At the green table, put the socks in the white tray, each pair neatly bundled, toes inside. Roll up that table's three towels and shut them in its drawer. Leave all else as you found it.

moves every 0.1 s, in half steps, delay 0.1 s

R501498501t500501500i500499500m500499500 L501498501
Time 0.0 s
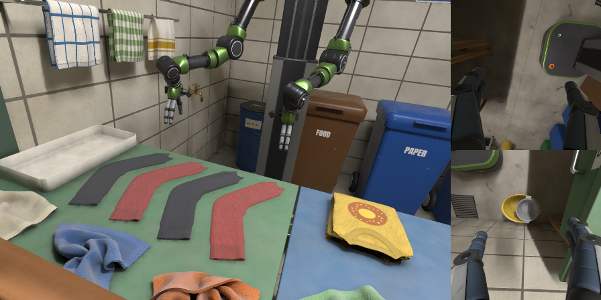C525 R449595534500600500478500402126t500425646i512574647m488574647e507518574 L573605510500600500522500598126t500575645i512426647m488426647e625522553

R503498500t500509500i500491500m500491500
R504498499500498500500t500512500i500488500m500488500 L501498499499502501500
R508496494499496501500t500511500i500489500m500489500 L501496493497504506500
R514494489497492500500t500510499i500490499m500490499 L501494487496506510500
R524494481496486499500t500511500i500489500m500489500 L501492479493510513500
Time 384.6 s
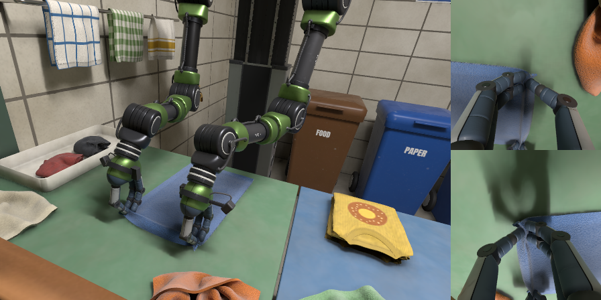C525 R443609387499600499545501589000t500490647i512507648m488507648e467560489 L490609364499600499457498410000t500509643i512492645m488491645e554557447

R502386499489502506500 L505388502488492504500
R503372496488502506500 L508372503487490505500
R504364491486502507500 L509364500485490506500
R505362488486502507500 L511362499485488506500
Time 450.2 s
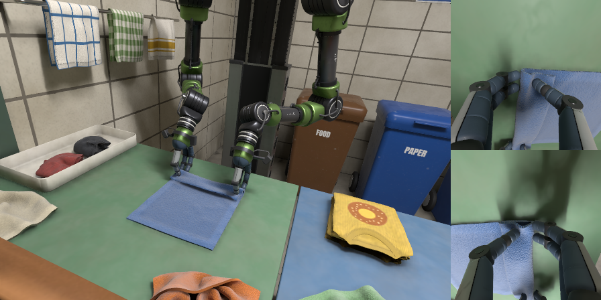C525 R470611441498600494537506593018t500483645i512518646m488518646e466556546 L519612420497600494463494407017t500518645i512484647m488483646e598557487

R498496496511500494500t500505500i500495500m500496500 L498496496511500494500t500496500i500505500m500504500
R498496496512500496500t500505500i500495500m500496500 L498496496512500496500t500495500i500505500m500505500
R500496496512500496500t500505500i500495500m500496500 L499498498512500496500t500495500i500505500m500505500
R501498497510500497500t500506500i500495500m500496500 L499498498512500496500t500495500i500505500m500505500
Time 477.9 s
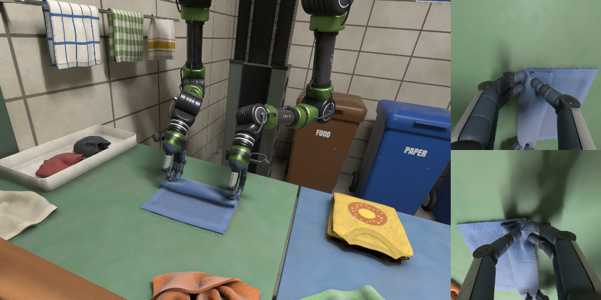C525 R465610428497600492537508593008t500485646i512510648m488510648e470560534 L515610410497600492464491407008t500517646i512492647m488491647e590560484

R500498500511500494500i500493499m500492499 Li500507499
Rt500502499i500493499m500492498 Lm500506500
Ri500492499 Lt500499500m500506500
Rt500505498i500495498m500494497 Li500503498m500504499
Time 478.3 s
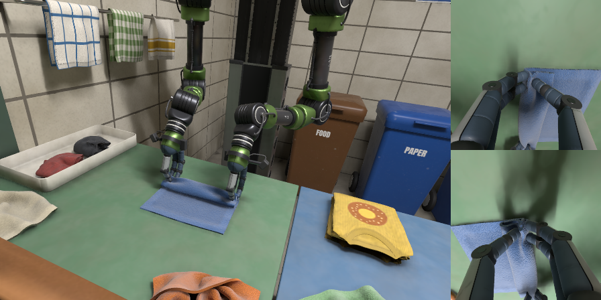C525 R465609428500600498537502593007t500483646i512507648m488506648e470560532 L515610410499600498463497407007t500518646i512496648m488494648e588560483

Rt500510497i500493496m500491496 Lt500494498i500507497m500505497
Rt500514495i500491495m500488495 Lt500489496i500510496m500508496
Ri500490495m500488495 Lt500486495i500512495m500509495
hold
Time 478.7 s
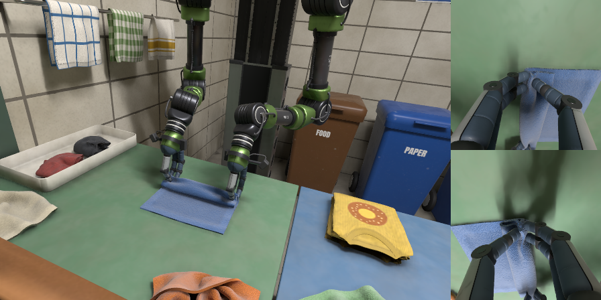C525 R465609428500600498537502593004t500484646i512505647m488505648e470560531 L515610410499600498463498407004t500517646i512497647m488496647e588560483

Rm500488494
L501500502502500499500
R501500502503500501500
R501498502506500499500 L501498502505498497500
R501496502510500497500 L501496502509500495500
R501492502515500494500 L501492502514500493500
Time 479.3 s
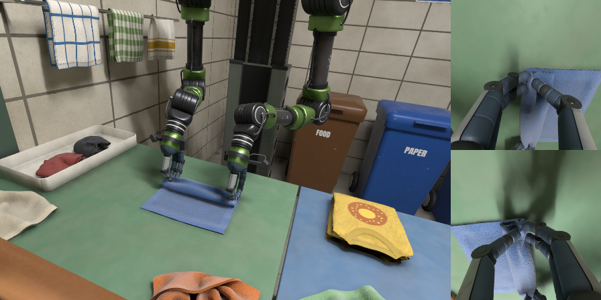C525 R465609428500600500537500593004t500484646i512505647m488505648e471561530 L515610410500600500463499407003t500517646i512497647m488496646e587561482

R499488503519500493500 L503488501520500492500
R499484503526500489500 L503484501526500489500
R499484503532500488500 L502482499530500489500
R500482500536500486500 L502482499536500486500
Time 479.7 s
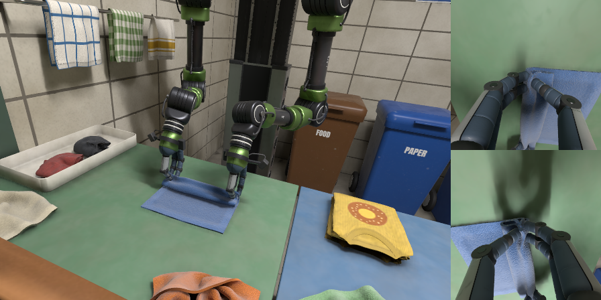C525 R465608429505599511537488592004t500485645i512506647m488505648e471562523 L515608410504599511463512408003t500517645i512497648m488497646e581562478

R499480498537500485500 L501482497537500485500
R498480496539500484500 L498482496539500484500
R497482495539500484500 L498482496541500483500
R498484496541500483500 L498484496541500483500
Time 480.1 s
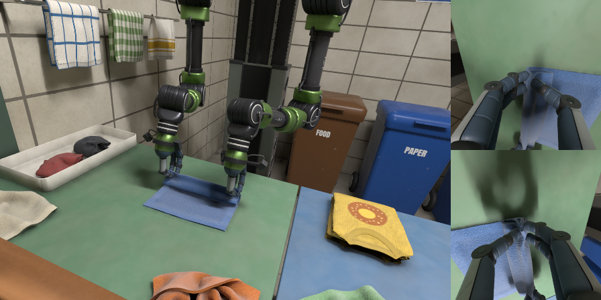C525 R465605429513594531535466587003t500485645i512506647m488505648e471562510 L515605410512594531465533412002t500516645i512497648m488497646e572562469

R498488496541500483500 L499486494541500483500
R498492496541500483500 L499492494541500483500
R497498495543500482500 L498498492543500482500
R497502495545500483500 L499502494544500482500
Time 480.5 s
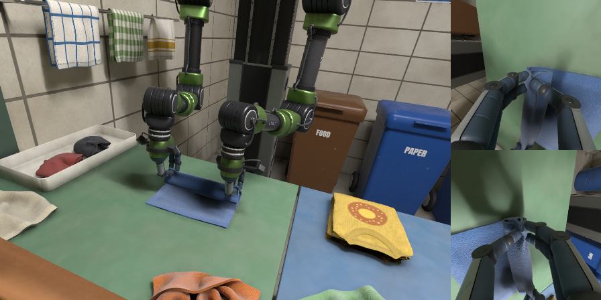C525 R465603428521583551531444577003t500485645i512506648m488505648e469561496 L515603410521583552469556423002t500515645i512497648m488497646e563561458

R496504493545500483500 L498504492545500483500
R496504493543500482500 L498506492544500484500
R496506493537500485500 L497506490537500485500
R494506489528500488500 L495506487528500488500
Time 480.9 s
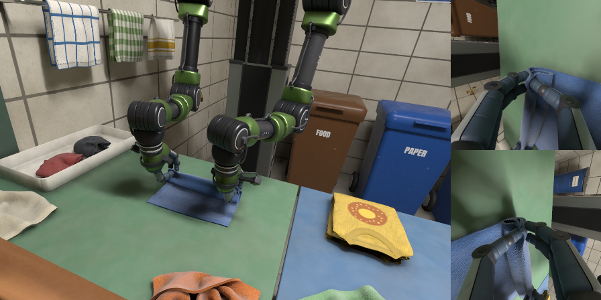C525 R465604427528565570524424561002t500486645i512506648m488505648e466558483 L515604409528565570476576439001t500515645i512497648m488497646e556558447

R494506483519500493500 L494506483519500493500
R490506476512500496500 L490506476512500496500
R489504470 L489506470
R487504466500500500500 L487504466500500500500
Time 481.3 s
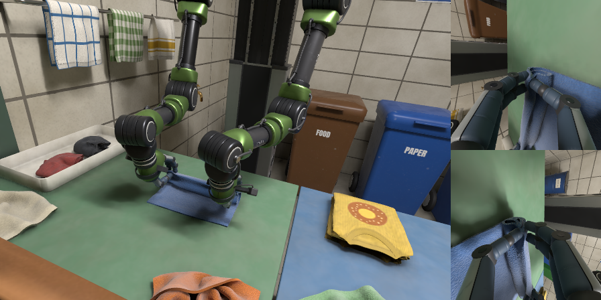C525 R463604424531556577521417552002t500486645i512506648m488505648e464555475 L513605406531556577479583448001t500514645i512497648m488496646e551555440

R487504466495500503500 L487504466494500501500
R488508472483500506500 L490506472483500506500
R490510476474500511500 L491510478473500509500
R493512486470500511500 L495510487468500512500
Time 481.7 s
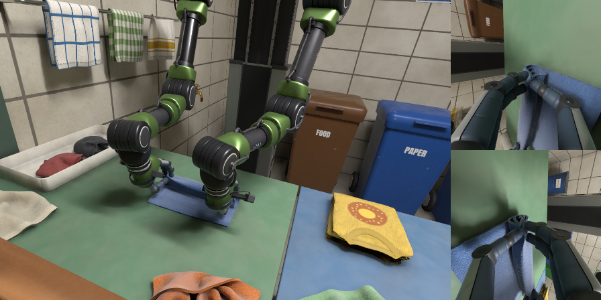C525 R461606419530559575522419555002t500486645i512506648m488505648e464554473 L511606400530559575478581445001t500514645i512497648m488497646e550554439

R498508492471500513500 L496510493470500511500
R501506497474500511500 L498508496474500511500
R502504499480500508500 L497506499481500507500
R501504502487500505500 L500504500487500505500
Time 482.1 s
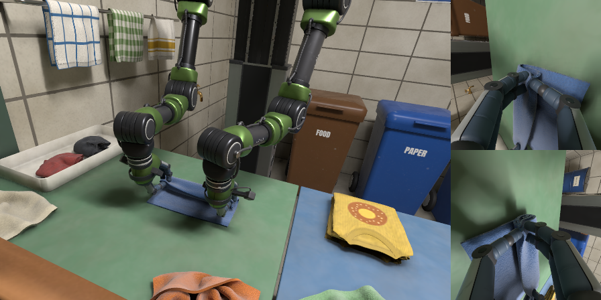C525 R461607417526572564527431567002t500486645i512506647m488505648e465556479 L510608398526572564473569433000t500514645i512497648m488497646e553556444

hold
R501502502496500502500 L501502502496500502500
hold
L500500504
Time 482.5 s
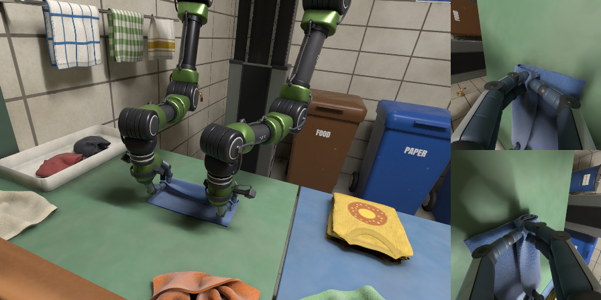C525 R460608417525575561528434570002t500486645i512506647m488504647e466557481 L510609398524575561472566430000t500514645i512497648m488497646e554557445

hold
hold
L501500502
R500498500496500502500i500491496m500490495 L500500500496500502500t500491497i500510495m500507497
R499500498487500505500t500506497i500498497m500497497 L499500498487500505500t500495498i500502497m500500499
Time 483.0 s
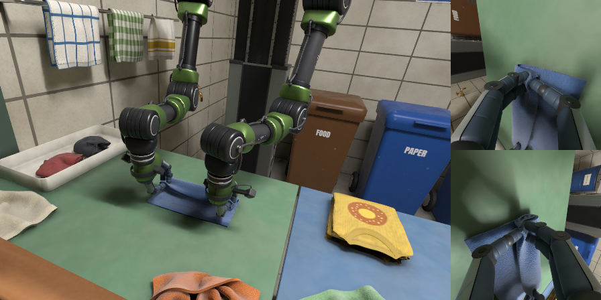C525 R461608417525575561528434570002t500486645i512506647m488504647e466557481 L510609398524575561472566430000t500514645i512497648m488497646e554557445

R500500496478500509500t500500499i500506499m500507499 L497500495478500509500t500501500i500492498m500491500
R499500494470500511500t500497500i500510499m500511499 L496500493470500511500t500502501i500488499m500488501
R499500494466500513500t500497501i500509500m500510500 L498500492466500513500t500503501i500488499m500488500
R496500493466500513500t500497501i500507500m500509500 L498500492464500514500m500491501
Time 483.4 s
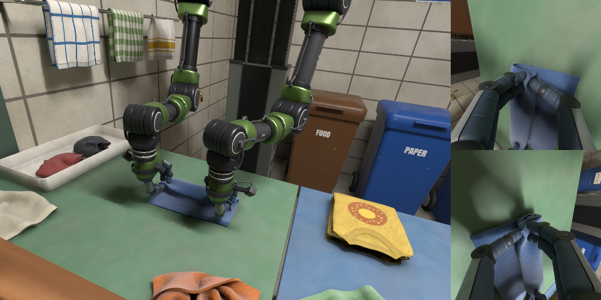C525 R460608415521583551531445577011t500484645i512513646m488512646e467559487 L509609397521583551469555423010t500515645i512489646m488488646e557559451

R497500495471500513500t500499500i500503500m500503500 L498502492471500513500i500497500m500493500
R498500496480500508500i500499500 L498502496480500508500
Ri500499500m500499500 L499500498
Lt500498499m500501500
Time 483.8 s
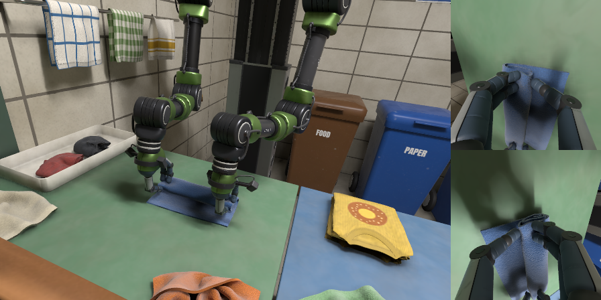C525 R460609414515591538534459585017t500483645i512517647m488517646e468561493 L509609395515591538466541415018t500517645i512483646m488481646e561560456

Rt500504499i500497499m500497499 Lt500494498i500504499m500506499
Rt500508497i500494498m500494498 Lt500490496i500507498m500509498
R501500502t500510497i500493498m500493498 Lt500491497m500509498
R501498502t500506498 L500498500m500506499
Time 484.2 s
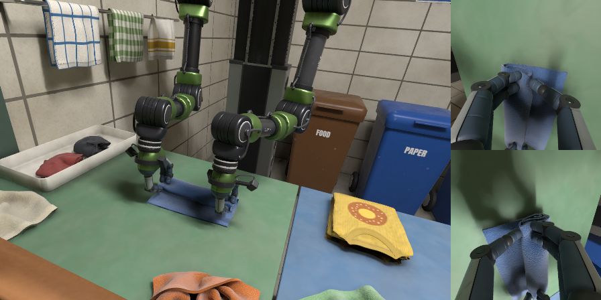C525 R460609414515592537534460585009t500487644i512513646m488513645e468561493 L509609395515592537466540415007t500510643i512488645m488486645e561560456

R500494500496500502500t500501500i500498500m500498500 L499494498496500502500t500499501i500501500m500502500
R499484498488500506500t500499501 L498484496487500505500t500502501i500500501
R501470502474500511500t500498502i500501501m500501501 L500470500474500511500t500502502i500499501m500499501
R504462507463500515500 L501462506463500515500t500502501
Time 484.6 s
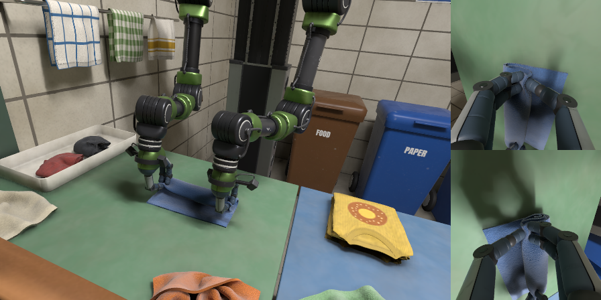C525 R459608413514593534535463586004t500490643i512511645m488511645e469561496 L508608394514593534466537414004t500509643i512488645m488488645e563561458

R506462515457500518500t500498501 L506462515457500518500
R509470522457500518500t500494501i500504501m500504501 L509470522457500518500
R513480529463500515500m500504501 L513482529463500515500t500501501
R515490537470500511500 L517490536470500511500i500499501
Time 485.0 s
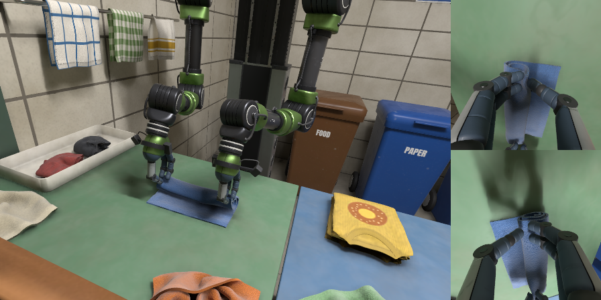C525 R460602415505599512537487592010t500486645i512513646m488513646e471562511 L509603396505599512463513408006t500511644i512488646m488487646e572562469

R517496545477500507500 L518496544478500509500m500499500
R518498547483500506500 L518496547483500506500
R517498541m500501500 L517498541t500505500i500498500m500498500
R513498529495500503500 L511498530495500503500i500497500m500497500
